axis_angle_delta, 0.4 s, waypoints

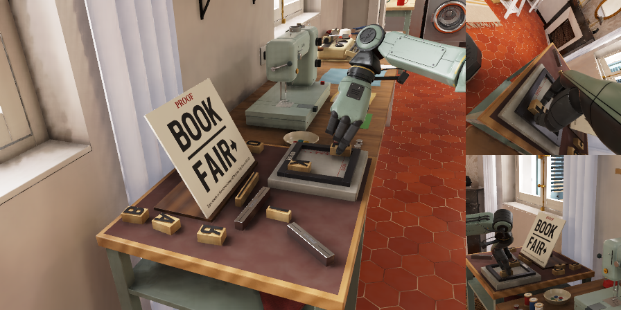R 508 -283 59, 25 -15 -96, 27 96 -8, 10, tips 20 35 148, 21 75 150, 9 53 76, -13 51 68. Base. Camera 628 632 484, 16 -88 -44, -99 -14 -6

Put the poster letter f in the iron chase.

position: 0.0 0.0 -0.6; rotation: -0.45 -0.84 -0.29 0.1; gripper: 0.0; thumb: 0.1 1.1 -0.3; index: 0.1 -1.1 -0.3; middle: 0.0 0.0 0.0; ring: 0.0 0.0 0.0
base: 0.0 0.0 0.0
